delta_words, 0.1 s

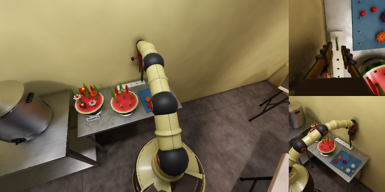R -23 795 881, 0 100 1, 30 1 -95, 24. Camera 983, 0 81 59, 100 0 0

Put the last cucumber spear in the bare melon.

R down 28 tipaway 0
